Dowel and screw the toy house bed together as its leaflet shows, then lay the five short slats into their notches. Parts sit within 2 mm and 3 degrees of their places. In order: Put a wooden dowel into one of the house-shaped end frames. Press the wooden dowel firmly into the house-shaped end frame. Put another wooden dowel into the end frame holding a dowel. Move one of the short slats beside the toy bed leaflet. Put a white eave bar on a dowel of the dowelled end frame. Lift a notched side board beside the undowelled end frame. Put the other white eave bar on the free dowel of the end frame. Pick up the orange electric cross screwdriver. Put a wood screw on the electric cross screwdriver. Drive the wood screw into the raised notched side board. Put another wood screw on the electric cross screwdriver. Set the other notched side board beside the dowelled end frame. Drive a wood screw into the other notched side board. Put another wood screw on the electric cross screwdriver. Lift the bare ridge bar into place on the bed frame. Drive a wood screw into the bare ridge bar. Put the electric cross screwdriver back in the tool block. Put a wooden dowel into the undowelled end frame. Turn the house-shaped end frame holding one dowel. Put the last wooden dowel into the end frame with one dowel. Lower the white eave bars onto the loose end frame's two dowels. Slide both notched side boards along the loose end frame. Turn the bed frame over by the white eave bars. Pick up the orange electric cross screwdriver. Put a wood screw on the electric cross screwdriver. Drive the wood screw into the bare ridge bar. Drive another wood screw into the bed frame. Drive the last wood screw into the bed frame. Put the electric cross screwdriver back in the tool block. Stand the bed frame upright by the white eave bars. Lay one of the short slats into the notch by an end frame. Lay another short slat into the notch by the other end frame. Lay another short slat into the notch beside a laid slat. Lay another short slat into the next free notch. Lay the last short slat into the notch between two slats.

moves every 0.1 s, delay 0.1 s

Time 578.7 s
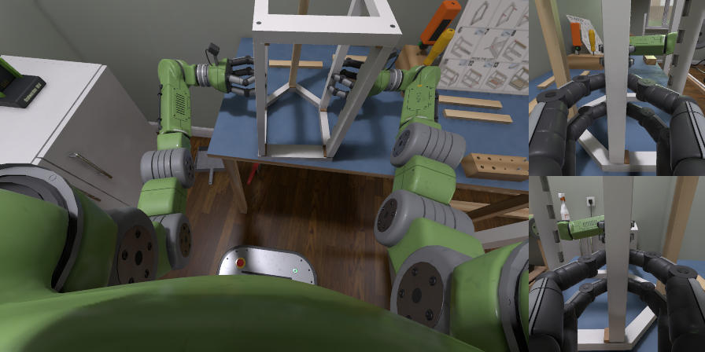C564 R551600381400499504504498600015t519486644i518516645m482515645r482485645e582586311 L500599383600500496496502400015t519514645i518484645m482485645r482515645e447603310

R498514498 L495510501
R498512498 L495507501
R498510498 L495505501
L495505500
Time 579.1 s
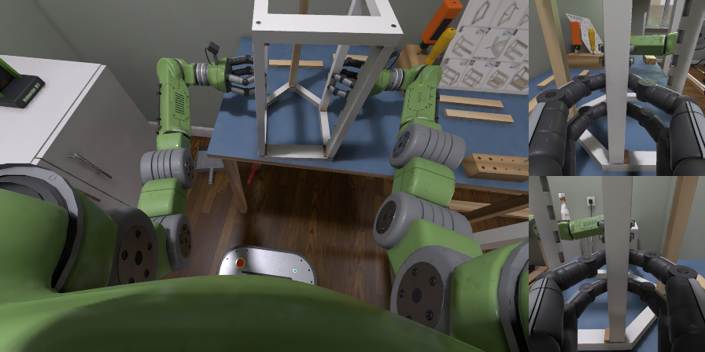C564 R551599380400499504504499600015t519485644i518516645m482515645r482485645e582586309 L500599382600500496496501400015t519515645i518484645m482485645r482516645e446603309

R498510498 L495505500
hold
hold
L499500500500500500500
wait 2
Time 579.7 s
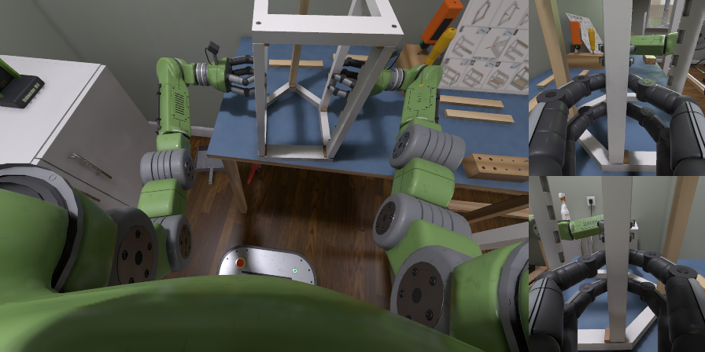C564 R551599380400499504504499600015t519485644i518516645m482515645r482485645e582586308 L500599382600501496496501400015t518515645i518484645m482485645r482515645e447603308

hold
L500500500
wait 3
Lt500473485i500538476m500538476r500462476
Lt500492496i500513495m500513495r500487495
Lt500501500i500500501m500500501r500500501
L500500500t500501500i500499500m500499500r500501500
Lt500501500i500499500m500499500r500501500
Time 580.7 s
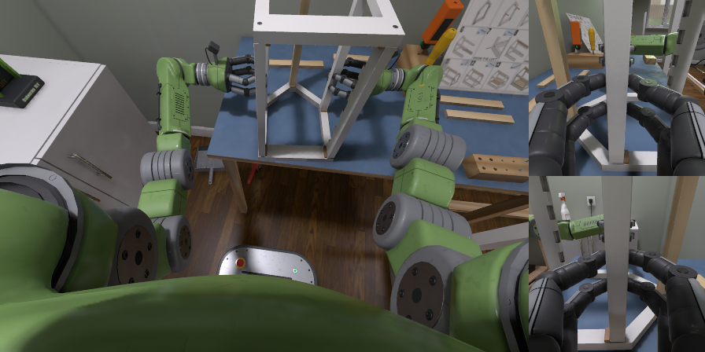C564 R551599380400499504504499600015t519485644i518516645m482515645r482485645e582586308 L500599381600500496496501400020t518517645i518482646m482482646r482518646e447603307

Lt500501499i500499499m500499499r500501499
Lt500506500i500494500m500493500r500506500
Lt500512501i500489500m500488500r500511500
Lt500510502i500490501m500490501r500510501
Li500494501r500506501
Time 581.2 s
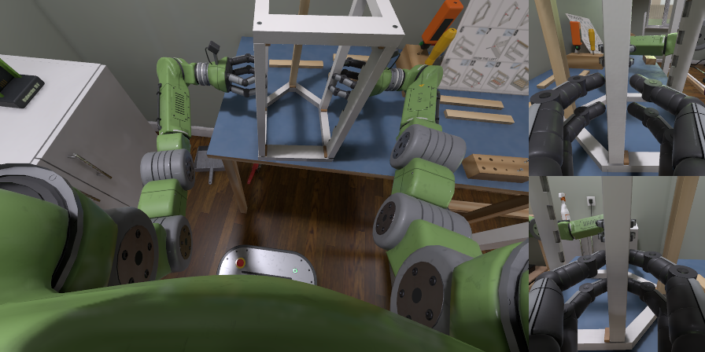C564 R551599380400499504504499600015t519485644i518516645m482515645r482485645e582586308 L500599381600500496496501400030t518523645i518477646m482477646r482523646e447603308

hold
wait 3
L500501501
L500502501
hold
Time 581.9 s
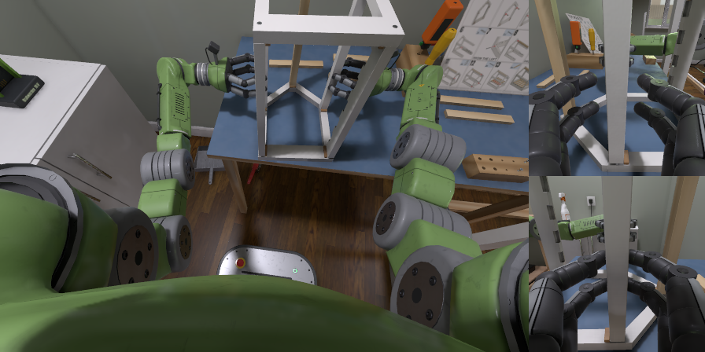C564 R551599380400499504504499600015t519485644i518516645m482515645r482485645e582586308 L500599382600500496496501400042t519529647i518471647m482471646r482529647e447603308

hold
L497500500t500501500m500499500r500501500
L483503501t500506500i500494500m500493500r500506500
L468503503501500500500t500509500i500491500m500490500r500510500
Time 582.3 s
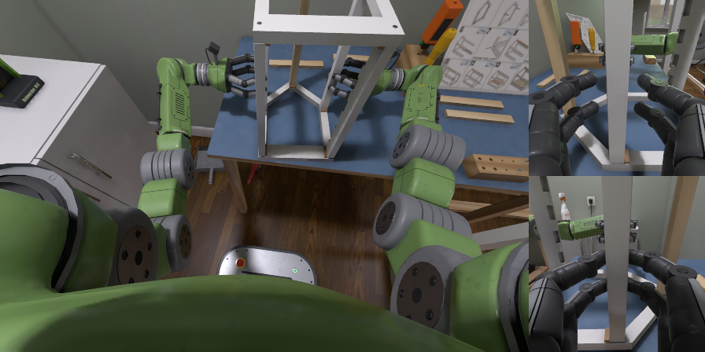C564 R551599380400499504504499600015t519485644i518516645m482515645r482485645e582586308 L499600382600500496496501400043t519529647i518471647m482471646r482529647e446603308

L464494512504501495500t500508500
L470482522507503491500r500505500
L482467528509504489500
L493459524509504489500
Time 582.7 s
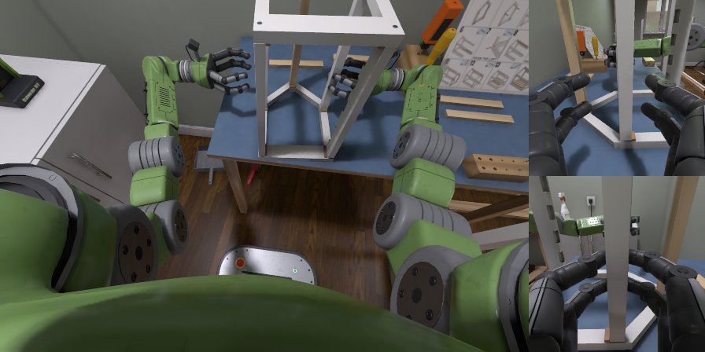C564 R551599380400499504504499600015t519485644i518516645m482515645r482485645e582586308 L485595388599492493494509401060t519538647i518463647m482462646r482538647e439594320

L497466497506503492500i500499500
L496480466503501496500
L495498448500499500500
L497511443497499502500
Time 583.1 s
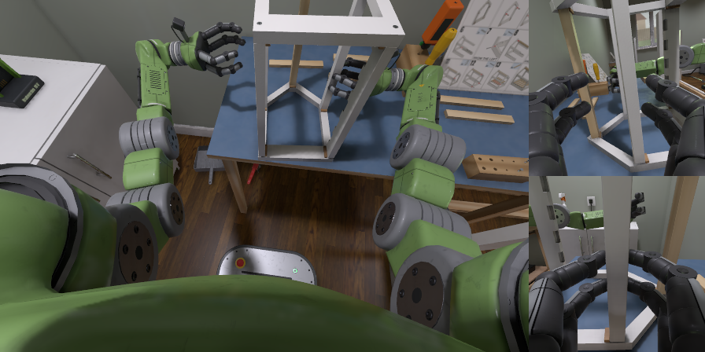C564 R551599379400499504504499600015t519485644i518516645m482515645r482485645e582586308 L483583386598483489492517402060t519538647i518462647m482461646r482538647e439594317

L499519443496500504500
L502522444495500505500
L504524446495500505500
L505525449495500505500
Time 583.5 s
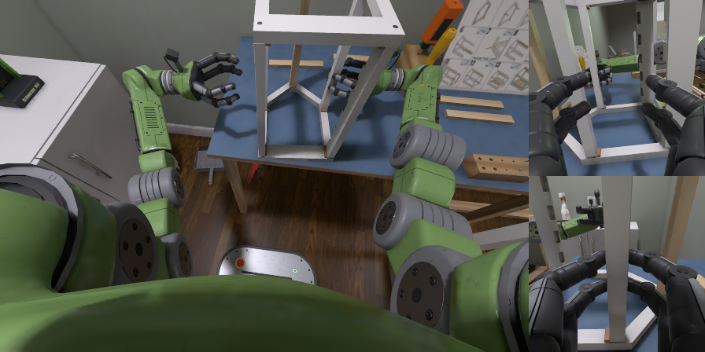C564 R551599380400499504504499600015t519485644i518516645m482515645r482485645e582586308 L483589362599489493494512401061t519538647i518462647m482461646r482538647e442608293

Re499504500 L507523456495499506500e512509456
L510520463495499506500
L513514473495500506500
L515509483495500505500
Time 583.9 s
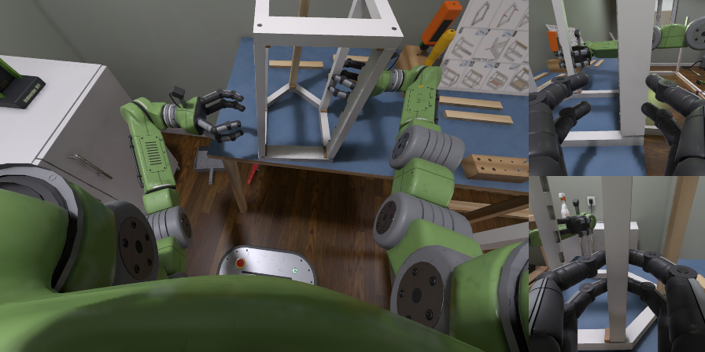C564 R551600380400499504504499600015t519485644i518516645m482515645r482485645e582587309 L485600343600497497497504400061t519538647i518462647m482461646r482538647e447614273

L510505492497500503500
L504502497
hold
hold
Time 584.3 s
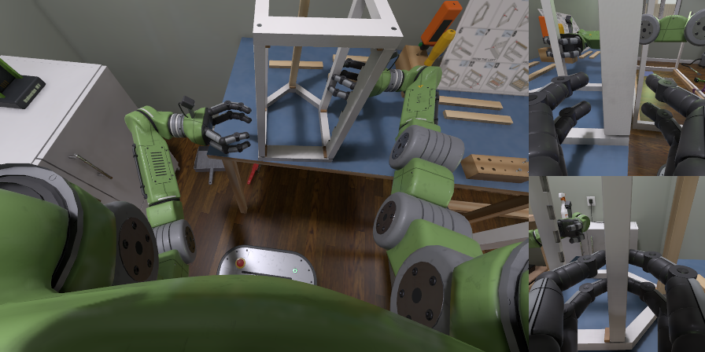C564 R551600380400499504504499600015t519485644i518516645m482515645r482485645e582587309 L489602338600501497497499400061t519538647i518462647m482461646r482538647e449615268

L507499499
L514498498
L516497498500501500500
L515497499
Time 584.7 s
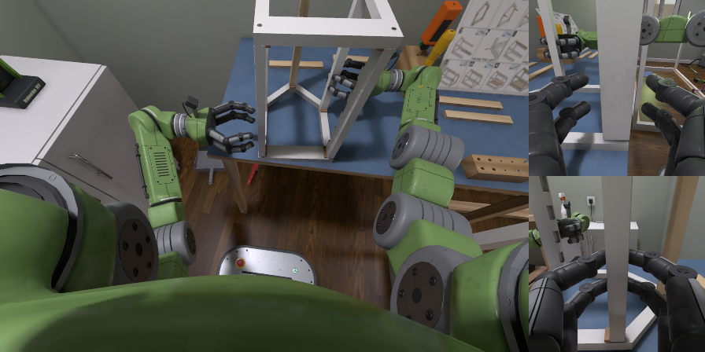C564 R551600380400499504504499600015t519485644i518516645m482515645r482485645e582587309 L492602338600501497497499400061t519538647i518462647m482461646r482538647e450615267

L512499500
L510500500
hold
hold
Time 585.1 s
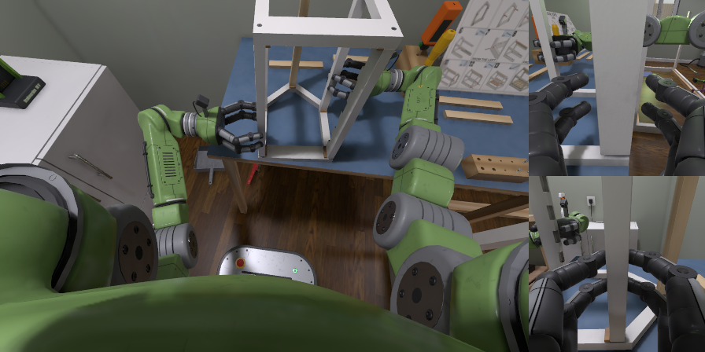C564 R551600380400499504504499600015t519485644i518516645m482515645r482485645e582587309 L498601338600501496496499400061t519538647i518462647m482461646r482538647e451615267

L500500500
Lt500494500i500506500m500506500r500494500
Lt500489500i500511500m500511500r500489500
Lt500488500i500512500m500512500r500488500
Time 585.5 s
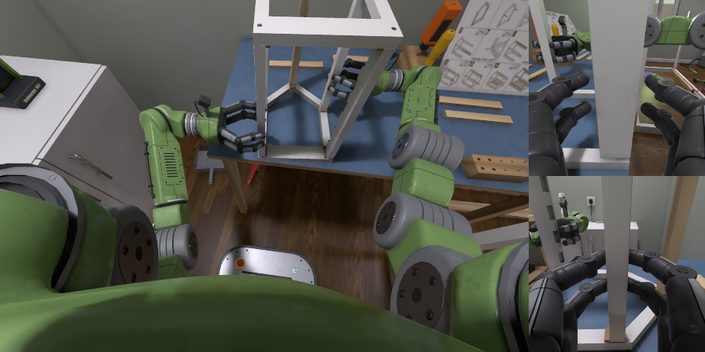C564 R551600380400499504504499600015t519485644i518516645m482515645r482485645e582587309 L499601338600501496496499400056t519536647i518464647m482464646r482536647e451616266

Lt500489500i500512500m500512500r500489500
Lt500496499i500506499m500505499r500495499
Lt500487496i500520494m500519495r500481494
Lt500477491i500534486m500532487r500467486
Lt500473489i500539482m500538483r500462482
Lr500463483
hold
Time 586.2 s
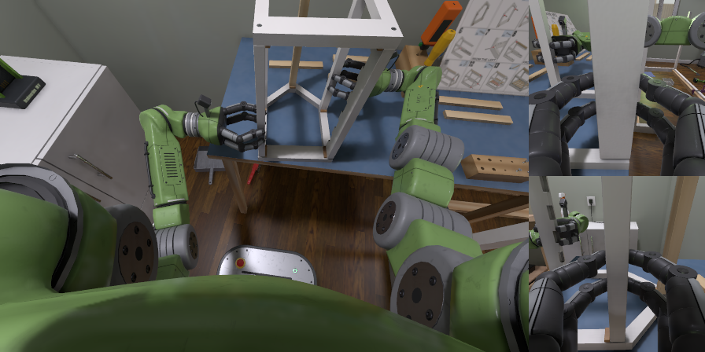C564 R551600380400499504504499600015t519485644i518516645m482515645r482485645e582587309 L498601338600501496496499400038t519526646i518472646m482472646r482527646e451616266

hold
L498500500
L497499500
L496499500
L495500500
L495501500
L497502500
L498502500
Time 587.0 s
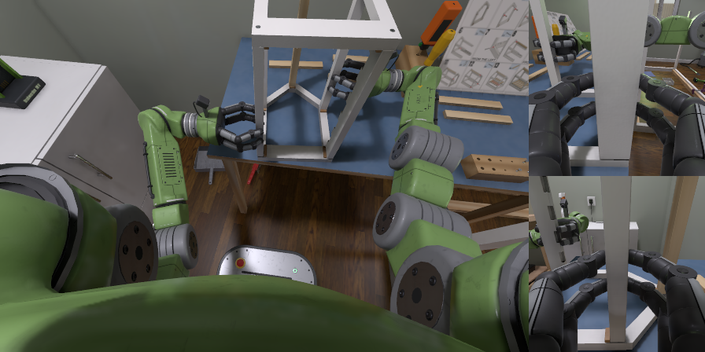C564 R551600380400499504504498600015t519485644i518516645m482515645r482485645e582587309 L498602338600501496496500400038t518526646i518472646m482472646r482526646e451616266

L498503500
hold
hold
L497503501
R499510498e500507499 L498504501
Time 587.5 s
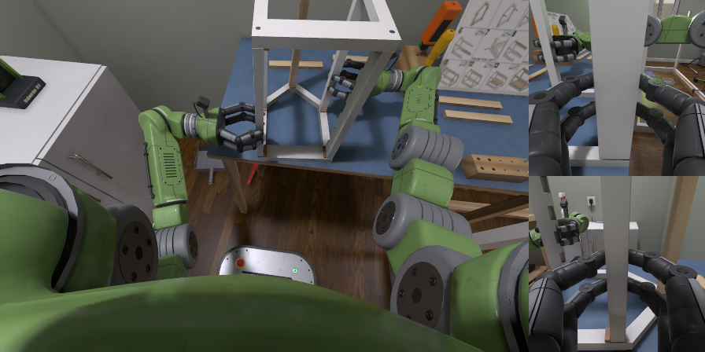C564 R551600380400499504504498600015t518485644i518516645m482515645r482485645e582587309 L498602338600501496496500400038t519526646i518472646m482472646r482526646e451616267

R499510498500500499500e499509497 L499505501
Re499509497 L500504501
L500504501e500498498
Re500505500 Le500496498
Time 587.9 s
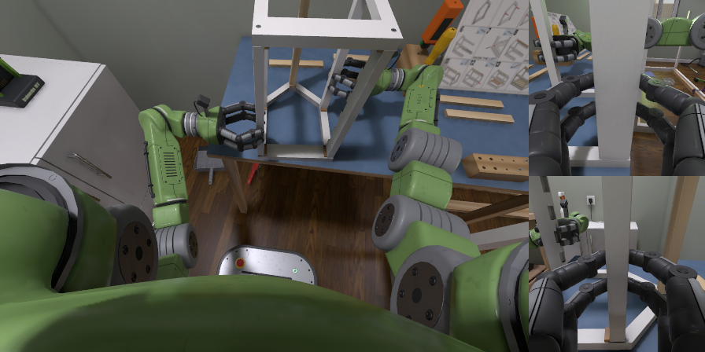C564 R551599380400499504504497600015t518485644i518516645m482515645r482485645e582588308 L498601338600501496496500400038t519526646i518472646m482472646r482526646e451615267

hold
hold
L500500501500500500500
hold
hold
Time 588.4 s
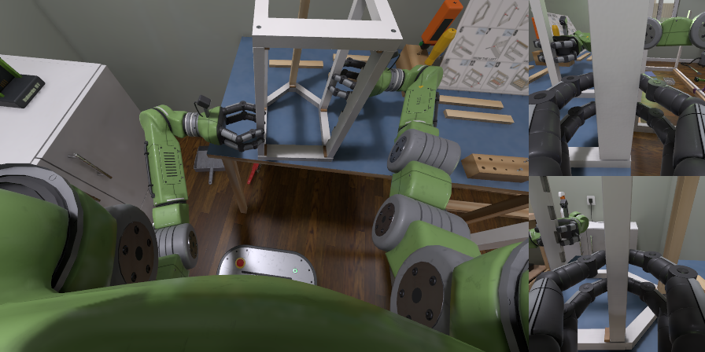C564 R551599380400499504504497600015t518485644i518516645m482515645r482485645e582589308 L498601338600501496496501400038t519526646i518472646m482472646r482527646e451615267

hold
L500500500500500500500
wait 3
Lt500476490i500536484m500535485r500466485
Lt500488497i500519495m500518495r500482495
Lt500501500i500500501m500500501r500500501
Li500499500m500499500r500501500
Lt500501500i500499500m500499500r500501500
Lt500501499i500498499m500498499r500501499
Lt500503500i500497500m500497500r500502500
Lt500508500i500492500m500492500r500508500
